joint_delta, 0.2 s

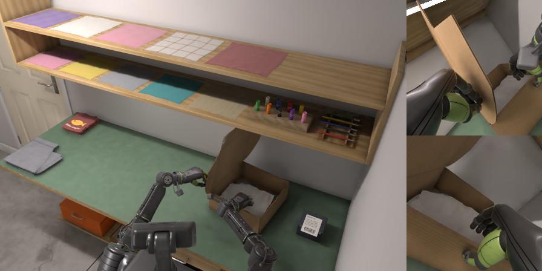R joints 73 -1 -82 55 14 -67 82, 698 27 120, 37 -3 -93, 91 -19 37, 41, tips 15 19 124, 21 75 125, 4 75 126, -12 75 122, -28 77 109. L joints 44 25 -9 81 64 -58 -31, 666 207 217, 46 -35 -82, -66 47 -58, 0, tips 14 -41 124, 22 -51 126, 4 -51 125, -13 -51 122, -28 -53 110. Torso joints 437. Base. Camera -433 -356 1384, 72 38 -58, 47 -89 0

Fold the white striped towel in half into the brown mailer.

R484492495478484519512499t500500500i500500500m500500500r500500500l500500500 L500499500500500500500500t501497499i500500500m500500500r500500500l500499500 B500500500
